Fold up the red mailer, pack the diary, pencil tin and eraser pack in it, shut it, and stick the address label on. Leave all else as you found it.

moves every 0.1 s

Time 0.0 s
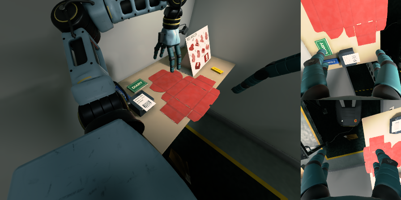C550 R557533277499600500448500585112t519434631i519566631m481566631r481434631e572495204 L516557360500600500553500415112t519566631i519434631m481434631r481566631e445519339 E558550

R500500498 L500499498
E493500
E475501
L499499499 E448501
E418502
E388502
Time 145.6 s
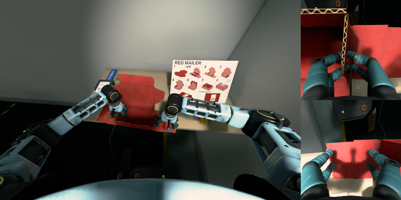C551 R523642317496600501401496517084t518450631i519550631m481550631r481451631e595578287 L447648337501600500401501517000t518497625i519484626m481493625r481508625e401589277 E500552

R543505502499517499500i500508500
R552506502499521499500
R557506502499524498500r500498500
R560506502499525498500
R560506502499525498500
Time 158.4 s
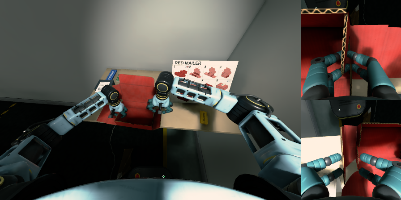C551 R513621328492600501401492514035t518474610i519525609m481525609r481475610e586572295 L447648337501600500401501517000t518497625i519484626m481493625r481508625e401589277 E500552

R575509489504500525500
R576519488503500518500
R563520490502500512500
R541515494
hold
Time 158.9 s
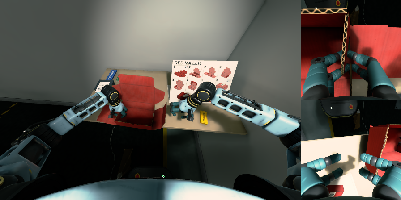C551 R538626324466594505407466513035t518474610i519525609m481525609r481475610e613570271 L446648337501600500401501517000t518497625i519484625m481493625r481508625e401589277 E500552

hold
hold
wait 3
R499500501
R498500501
hold
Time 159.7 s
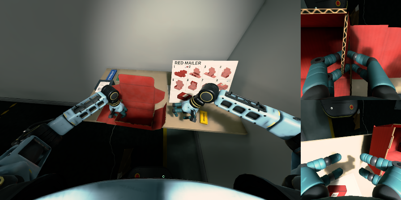C551 R540627324466594505407466513035t518474610i519525609m481525609r481475610e614569270 L447648337501600500401501517000t518497625i519484625m481493625r481508625e401589277 E500552

hold
hold
R498513500500500502500
R497525500500500504500
R497536500500500505500
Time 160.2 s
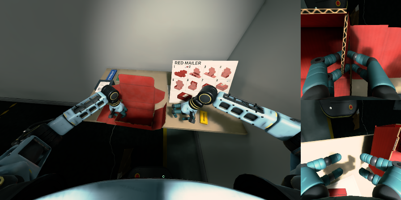C551 R539631324464593505408464513035t518474610i519525609m481525609r481475610e614571270 L447648337501600500401501517000t518497625i519484625m481493625r481508625e401589277 E500552

R495537501501500506500e497510497
R487529503501500508500
R477518504501500510500
R470507505502500511500
R466501505502500512500
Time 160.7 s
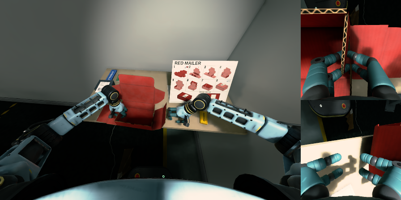C551 R533640325455589506412454513035t518474610i519525609m481525609r481475610e612575270 L447648337501600500401501517000t518497625i519484625m481493625r481508625e401589277 E500552

R466494505503500514500
R468489505503500515500
R468486505502500515500
R467486505502500513500
R466489506501500511500
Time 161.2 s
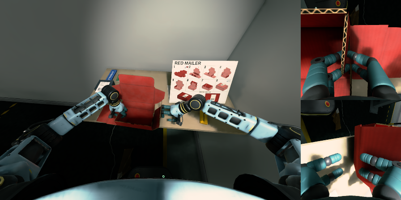C551 R519635327438578508423437511035t519474610i519525609m481525609r481475610e609579271 L447648337501600500401501517000t518497625i519484625m481493625r481508625e401589277 E500552

R465492506501500509500
R464496506501500507500
R464499505
R465503505500500500500m500501501e478508519
R467506505499500494500
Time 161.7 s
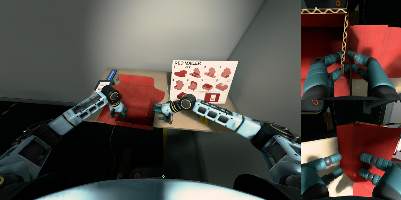C551 R505634329433573509427432510035t518474610i519525609m481525609r481475610e602584276 L447648337501600500401501517000t518497625i519484625m481493625r481508625e401589277 E500552

R475508504498500487500
R484509503498500481500
R491511502497501478500
R496511501497501476500i500501501m500502502
R498510501497501477500
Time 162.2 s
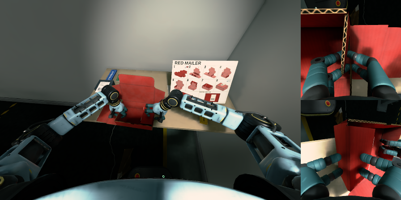C551 R500638329453588506413452512034t518474610i519525609m481526610r481475610e592583286 L447648337501600500401501517000t518497625i519484625m481493625r481508625e401589277 E500552

R500508501498500479500
R500507501498500480500m500500499
R501506501498500481500m500499499
R501507501497500481500i500501501
R500508501497500481500
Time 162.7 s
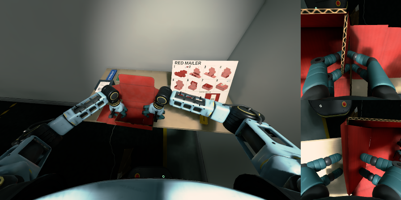C551 R501640329477597503404477513035t518474610i519525610m481525610r481475610e582581293 L447648337501600500401501517000t518497625i519484625m481493625r481508625e401589277 E500552

R500509500497500481500
R500508500498500482500i500501501
R501506500499500487500
R501503501499500492500
hold
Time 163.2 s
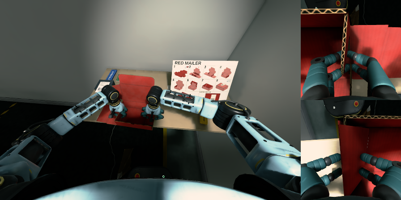C551 R501643329496600500401496514035t518474610i519526610m481525609r481475610e572579297 L447648337501600500401501517000t518497625i519484625m481493625r481508625e401589277 E500552

hold
hold
hold
R501505500500500499500t500504499r500504499
R501508500500500498500
R502510500500500497500r500505499
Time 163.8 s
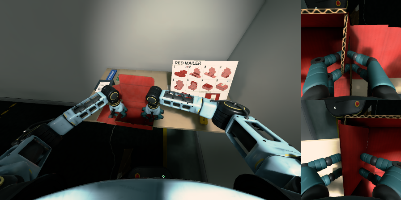C551 R501643329497600500401497514032t518477609i519526610m481525609r481477609e571579297 L447648337501600500401501517000t518497625i519484625m481493625r481508625e401589277 E500552

R503510500t500505500r500505500
R504508500500500499500t500505500r500505500
R504506500500500502500t500505500r500505500
R505503500500500503500t500505500r500505500
R505502500500500504500t500505500r500505500
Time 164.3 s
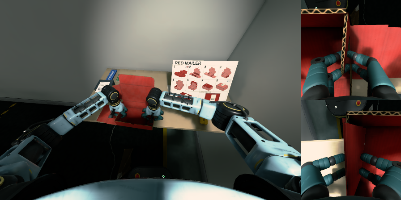C551 R503646329498600500401498514026t518484609i519526610m481525609r481484609e572580297 L447648337501600500401501517000t518497625i519483626m481493625r481508625e401589277 E500552

R504502500501500505500t500505500r500505500
R504502500501500506500t500505500r500502500
R504501500501500506500t500502498i500495498m500495498r500503498
R504501500501500507500t500505495i500485492m500485492r500510493
R503501500501500507500t500509491i500477485m500478485r500516487
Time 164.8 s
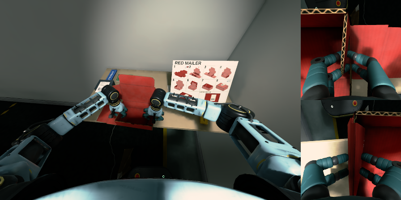C551 R503646329490600501401490514020t518490608i519526611m481525610r481489607e576581295 L447648337501600500401501517000t518497625i519483626m481493625r481508625e401589277 E500552

R502501500501500508500t500509492i500477483m500478483r500515487
R502500500501500508500t500506496i500481486m500481486r500511492 Lr500495499
R500500500501500508500t500503498i500484487m500484487r500508496 Lm500504499r500495498
R500500501501500506500t500503499r500508497 Li500504500
Ri500484487
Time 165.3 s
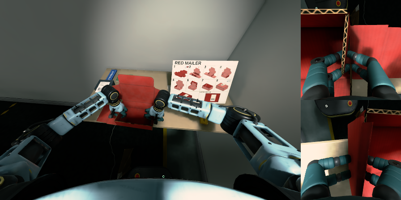C551 R504647329482598502403482514009t518494604i519519609m481519609r481494603e580582292 L447648337501600500401501517000t518497625i519483625m481493625r481508625e401589276 E500552

Rm500484486
R500498500r500507498
hold
hold
R501501500499500498500
R501503500499500494500t500502500i500484485m500484485r500507499
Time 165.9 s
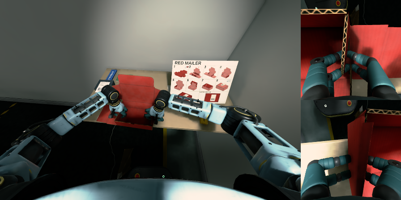C551 R504647329482598502403482514009t518494604i519519609m481519609r481494603e580583292 L447648337501600500401501517000t518496625i519483625m481493625r481507625e401589276 E500552

R501505500498500491500
R501505500498499489500
R501506500498499489500 L501511499500499501500
R501507500499499489500
R501508500499500489500r500506499
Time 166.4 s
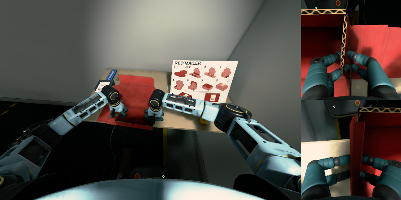C551 R504648329496600500401496514007t518494604i519517607m481517607r481494603e574582296 L447648338501600500401501516000t518496625i519483625m481493625r481507625e401589277 E500552

R501509500498500489500t500502501i500486488
R501510500498500489500m500487488r500506500
R501510500498500490500t500502500i500488490r500505501
Ri500489491m500489490r500505502
R500509500499499495500t500504496i500491494m500491494r500509495
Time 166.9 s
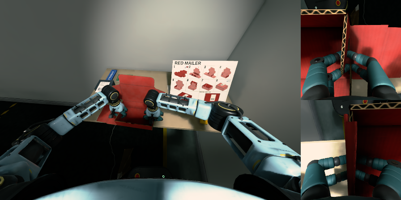C551 R505649329509600499401509515004t518494604i519514604m481514603r481494603e568581298 L447648338501600500401501516000t518496625i519483625m481493625r481507625e401589277 E500552

Ri500491495m500491495
R500508500
hold
Ri500492496
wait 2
R499507500499499502500t500502499i500496498m500496498r500504498e503499500
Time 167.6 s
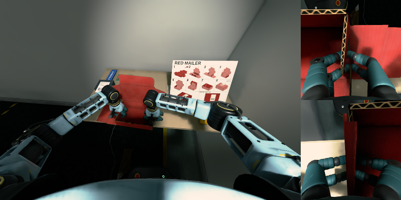C551 R505650329510600499402510514003t518494604i519514604m481514603r481494602e567581298 L447648338501600500401501516000t518496625i519483625m481493625r481507625e401589277 E500552

R499506500500499505500t500499500i500500499m500500499r500499500
R499508500500499506500i500501500m500501500
R499510500500500505500
R499511500500500504500
R499510500500500503500
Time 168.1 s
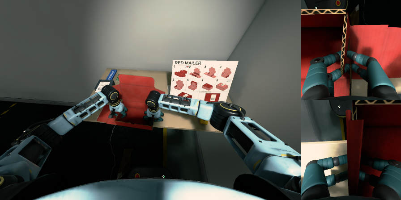C551 R505651329503600499401504514006t518492604i519515604m481515603r481492601e569581297 L447648337501600500401501516000t518496625i519483625m481493625r481507625e401589277 E500552

R499510501500500503500
R499510501500500503500
hold
Rt500501499r500502501
R500507500
